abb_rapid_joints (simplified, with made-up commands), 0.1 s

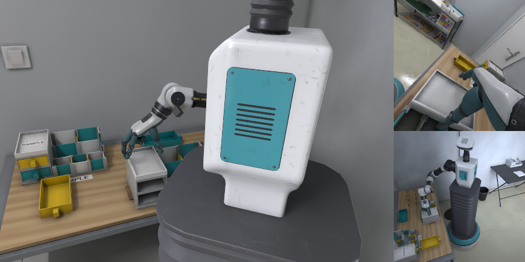R joints -14 52 126 62 -61 -13, 369 -283 173, 0 7 -100, 76 64 5, 96, tips 15 -13 123, 24 105 125, 6 108 125, -10 41 77, -22 40 79. Torso joints 438. Base. Camera -46 496 692, 25 -86 -44, -95 -30 3
MoveAbsJ [-13.8,51.9,126.3,62.1,-61.0,-13.2], v10, fine, tool0;
g_MoveTo 96.0;
Set_thumb [14.6,-12.8,122.7];
Set_index [23.7,105.0,124.6];
Set_middle [6.2,107.5,125.0];
Set_ring [-10.3,41.3,77.0];
Set_little [-21.8,40.2,78.9];
Set_torso [437.8];
Set_base [0.0,0.0,0.0];

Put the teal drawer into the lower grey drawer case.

Set_thumb [14.8,-12.4,122.4];
Set_index [24.0,106.2,124.4];
Set_middle [6.6,106.9,125.6];
Set_ring [-11.0,39.7,67.3];
Set_little [-20.8,38.2,62.8];
Set_base [0.0,-0.1,0.0];
